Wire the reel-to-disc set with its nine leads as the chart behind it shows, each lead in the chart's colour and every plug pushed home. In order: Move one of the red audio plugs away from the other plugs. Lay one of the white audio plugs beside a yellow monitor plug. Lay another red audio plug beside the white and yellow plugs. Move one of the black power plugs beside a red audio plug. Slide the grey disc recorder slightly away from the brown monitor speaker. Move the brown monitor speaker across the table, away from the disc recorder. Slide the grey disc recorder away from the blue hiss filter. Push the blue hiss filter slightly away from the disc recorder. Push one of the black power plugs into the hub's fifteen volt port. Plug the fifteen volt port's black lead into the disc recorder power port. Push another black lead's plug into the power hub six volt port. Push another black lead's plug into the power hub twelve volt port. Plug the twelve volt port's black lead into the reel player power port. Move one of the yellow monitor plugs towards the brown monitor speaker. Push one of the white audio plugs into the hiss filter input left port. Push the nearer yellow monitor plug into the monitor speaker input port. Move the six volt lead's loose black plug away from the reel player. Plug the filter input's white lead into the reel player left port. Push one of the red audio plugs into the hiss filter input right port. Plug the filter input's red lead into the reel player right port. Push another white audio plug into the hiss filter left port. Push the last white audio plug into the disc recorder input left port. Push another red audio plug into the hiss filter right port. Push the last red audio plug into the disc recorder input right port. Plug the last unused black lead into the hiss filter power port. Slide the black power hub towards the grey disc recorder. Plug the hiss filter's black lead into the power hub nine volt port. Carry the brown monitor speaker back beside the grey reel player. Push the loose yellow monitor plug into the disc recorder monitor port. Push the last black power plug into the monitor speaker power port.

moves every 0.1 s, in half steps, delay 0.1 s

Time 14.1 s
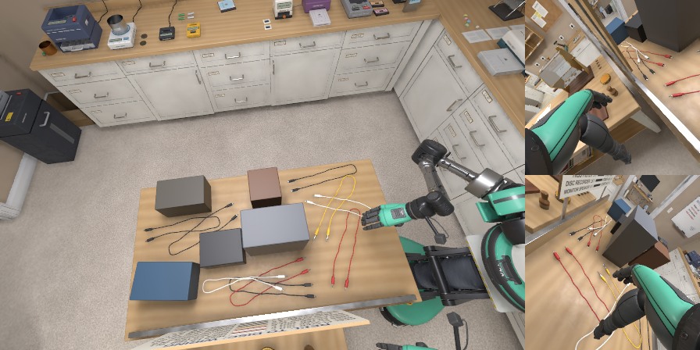C565 R602729298500600500400501493096t515488623i521606624m504606625r487607622l472604602e660718370 L593723205500600500600500508096t515512623i521394624m504394625r488393622l472396602e668717152

hold
Lm500502500
Li498500500m500519499r500511501l500502501
Li496500500m500544485r500542494l502524507
Li495500500m501555462r502563467l506554496
Lm502541456r503551448l507561468
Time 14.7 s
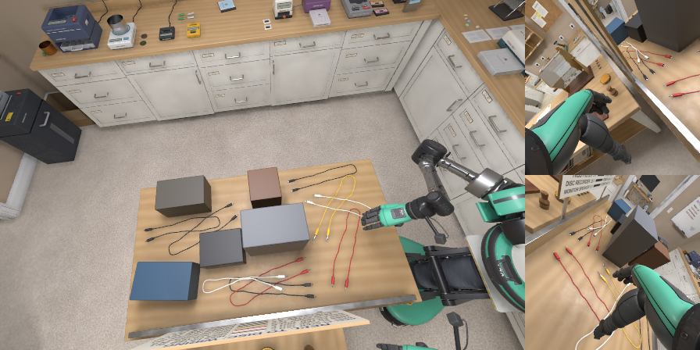C565 R602729298500600500400501493096t515488623i521606624m504606625r487607622l472604602e660718370 L593723205500600500600500508086t515512623i518395624m504428617r487423620l473411608e668717152

Li498500500m502517469r502523457l505538455
Ll501510466
Lm500501494l500499484
Lm500500496r500500498
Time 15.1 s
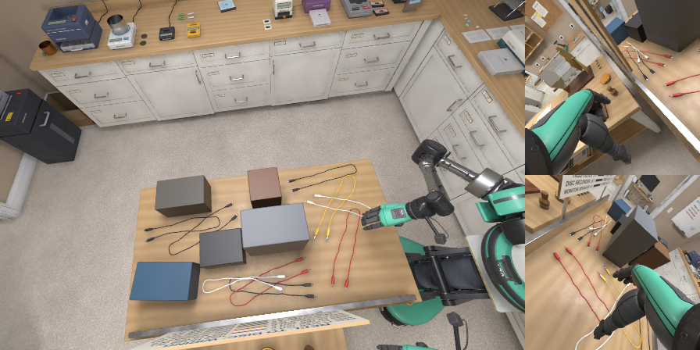C565 R602729298500600500400501493096t515488623i521606624m504606625r487607622l472604602e660718370 L593723205500600500600500508072t515512623i515395624m506456578r490461571l478461564e668717152

Lm500500497r500499496l501500496 B500497500
Lr500500498 B501490501
Lr500500498 B503479502
Lr500500499 B504469503
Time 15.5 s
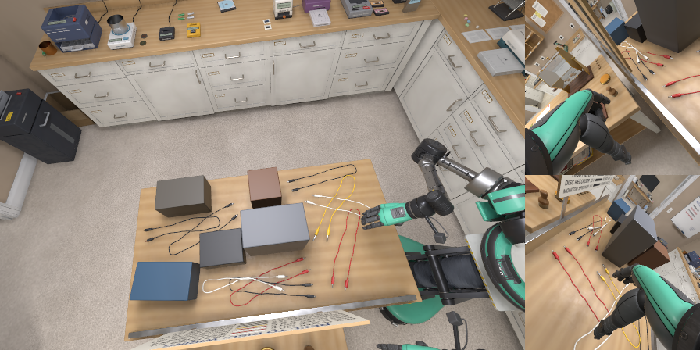C565 R602729301500600501400500492096t515488623i521606624m504606625r487607622l472604602e659718374 L593723207500600501600500508072t515512623i515394624m506456575r490460568l479461559e668717156

R498502510 B505459504
B506451505
B507444506
B507439507
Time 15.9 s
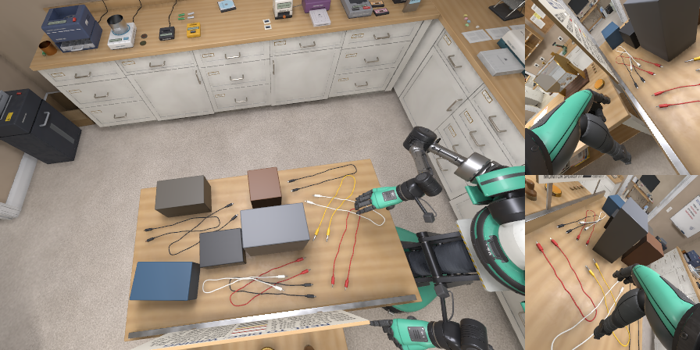C565 R597729320500600500400501491096t515488623i521606624m504606625r487607622l472604602e653718392 L590723226500600500600500510072t515512623i515394624m506456575r490460567l479461559e665717174

B507436507
B508434507
L501498502 B508434507
B508436507
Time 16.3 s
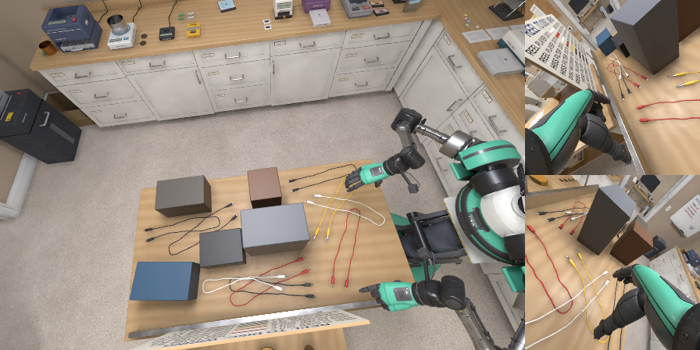C565 R592729341500600500401500489096t515488623i521606624m504606625r487607622l472604602e648718411 L586723247500600500599500511072t515512623i515394624m506456575r490460567l479461559e663717193

B507441506
B507446505
B505454504
B504462504
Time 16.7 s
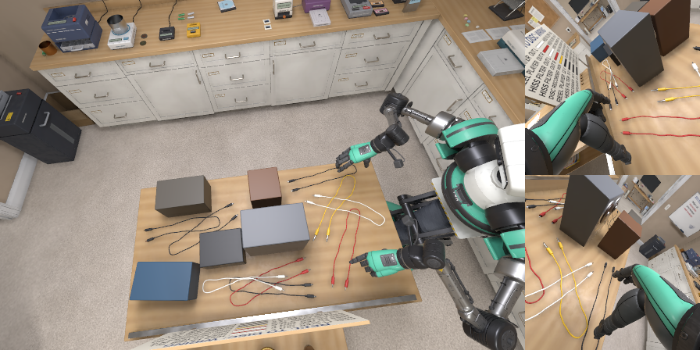C565 R585729363501600500401501487096t515488623i521606624m504606625r487607622l472604602e640718434 L581723269500600500599500513072t515512623i515394624m506456575r490460567l479461559e659717217

B503472503
B503482502
hold
hold
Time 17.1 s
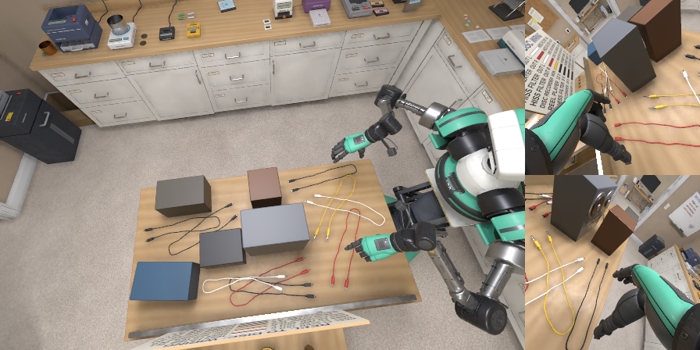C565 R583729373501600500401501487096t515488623i521606624m504606625r487607622l472604602e636718446 L579723278500600500599500514072t515512623i515394624m506456575r490460567l479461559e657717229

hold
hold
hold
hold
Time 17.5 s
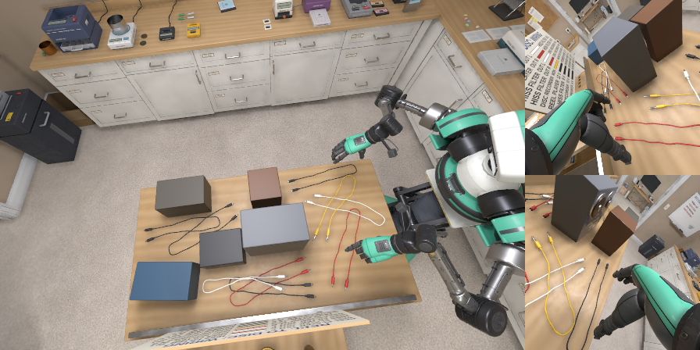C565 R583729371500600500401501487096t515488623i521606624m504606625r487607622l472604602e636718446 L579723277500600500599500514072t515512623i515394624m506456575r490460567l479461559e657717229

hold
hold
hold
L500498500
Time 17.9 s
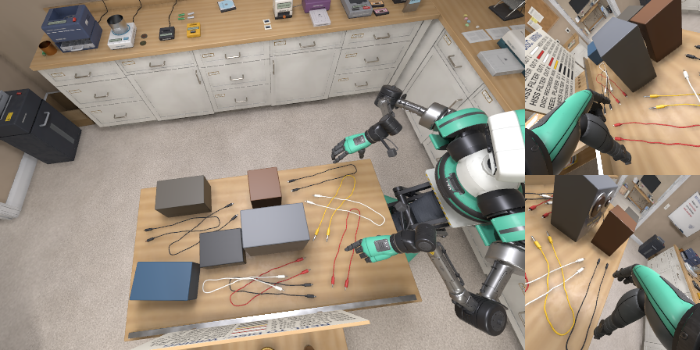C565 R583729372501600500401501487096t515488623i521606624m504606625r487607622l472604602e636718446 L579723277500600500599500514072t515512623i515394624m506456575r490460567l479461559e657717229

L500496496499496503500e508486492
L500494489500492504500e517470484
L500492480500490504500e523458479
L502494469502486505500e533450475
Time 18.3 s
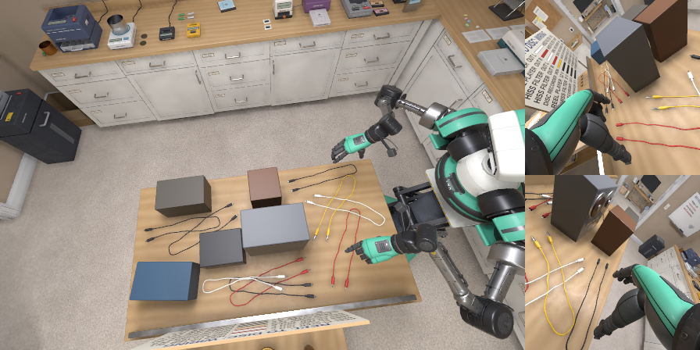C565 R583729372501600500401501487096t515488623i521606624m504606625r487607622l472604602e636718446 L579722276498600500598502517072t515512623i515394624m506456575r490460567l479461559e659714228

L503496457505482507500e547448468
L507498447510478507500e554450470
L510502439513474505500e561452471
L513506435518470505500e568462470
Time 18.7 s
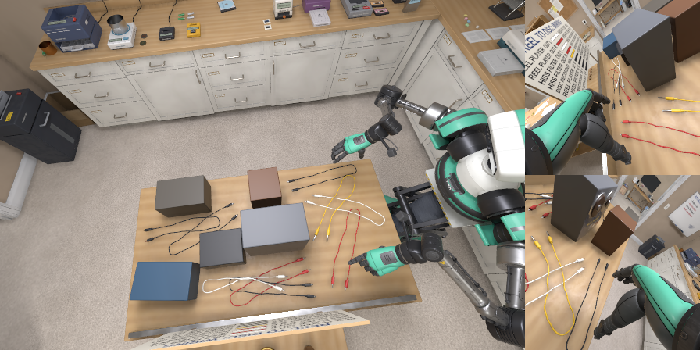C565 R583729372501600500401501487096t515488623i521606624m504606625r487607622l472604602e636718446 L580722265493600505594505534072t515512623i515394624m506456575r490460567l479461559e671702220

Re501500502 L518508436522470506500e568474475
Re501500502 L517510440526472504500e565486478
L515508450526476504500e556492484
L514508461521480504500e545498489
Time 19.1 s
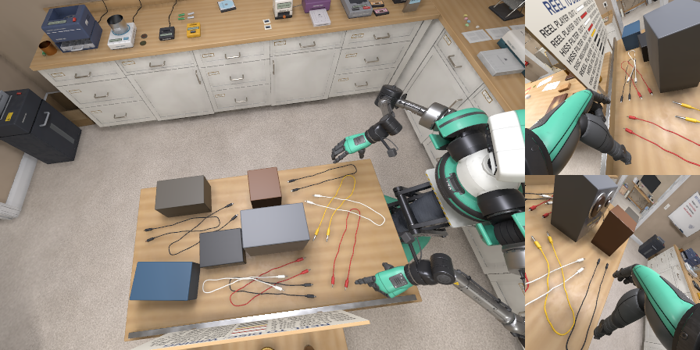C565 R583729372501600500401501487096t515488623i521606624m504606625r487607622l472604602e636718446 L583723254488598518586502551072t515512623i515394624m506456575r490460567l479461559e681698217

Re497504499 L513508475515486504500e534500492
L507506486510492502500
hold
hold
